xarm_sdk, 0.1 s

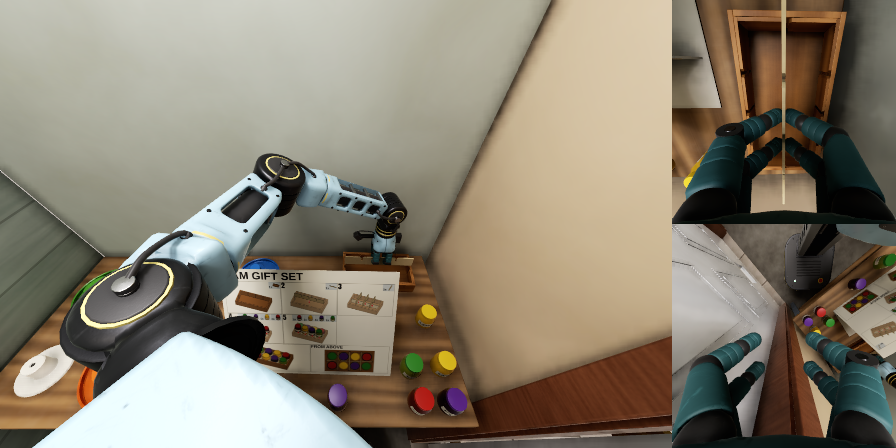R 261 -229 497, 0 0 -100, 0 100 0, 45, tips 19 -31 131, 19 30 131, -19 30 131, -19 -30 131. L 545 228 99, 0 0 -100, 79 61 1, 0, tips 19 6 130, 19 -7 131, -19 -7 130, -19 7 130. Base. Head 40 45. Camera 114 52 707, 54 45 -71, 64 -77 0
right.set_servo_cartesian([260.8, -229.0, 496.9, 179.9, -0.1, 180.0])
right.set_gripper_position(345)
right.move_thumb(18.6, -31.0, 130.9)
right.move_index(18.6, 30.4, 131.3)
right.move_middle(-18.6, 30.4, 131.3)
right.move_ring(-18.6, -30.4, 131.3)
left.set_servo_cartesian([545.4, 227.7, 99.3, 179.7, -0.1, 127.7])
left.set_gripper_position(0)
left.move_thumb(18.6, 6.3, 130.4)
left.move_index(18.6, -7.2, 130.5)
left.move_middle(-18.6, -7.0, 130.4)
left.move_ring(-18.6, 6.6, 130.1)
base.move(0.0, 0.0, 0.0)
head.move(40.0, 45.0)

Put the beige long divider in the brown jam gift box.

right.set_servo_cartesian([260.9, -229.0, 496.8, 179.9, -0.1, 180.0])
right.set_gripper_position(344)
right.move_thumb(18.6, -30.6, 131.0)
right.move_index(18.6, 30.8, 131.3)
right.move_middle(-18.6, 30.8, 131.3)
right.move_ring(-18.6, -30.8, 131.3)
left.set_servo_cartesian([546.7, 229.3, 90.0, 180.2, -0.1, 127.2])
left.move_thumb(18.6, -5.7, 124.3)
left.move_index(18.6, 11.7, 120.2)
left.move_middle(-18.6, 10.8, 121.3)
left.move_ring(-18.6, -10.2, 120.8)
base.move(0.2, 0.0, 0.0)
